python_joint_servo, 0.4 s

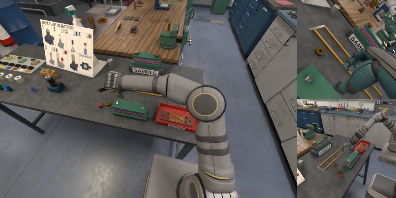R joints -13 44 64 87 -78 68 87, 409 402 132, -1 1 -100, 99 12 -1, 37, tips 13 16 104, 17 64 105, 3 67 105. Torso joints 532. Base. Head 13 52. Camera 13 177 647, 60 14 -79, 23 -97 0
arm.servo_j([-0.232, 0.770, 1.109, 1.514, -1.367, 1.181, 1.525])
arm.gripper.move(0.037)
arm.move_thumb(0.013, 0.016, 0.104)
arm.move_index(0.017, 0.064, 0.105)
arm.move_middle(0.003, 0.067, 0.105)
torso.move(0.532)
base.move(0.000, 0.000, 0.000)
head.move(0.230, 0.910)

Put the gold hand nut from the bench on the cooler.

arm.servo_j([-0.461, 1.103, 1.036, 0.967, -1.433, 1.066, 1.051])
arm.gripper.move(0.043)
arm.move_thumb(0.013, 0.012, 0.105)
arm.move_index(0.017, 0.067, 0.105)
arm.move_middle(0.003, 0.068, 0.105)
head.move(0.233, 0.911)
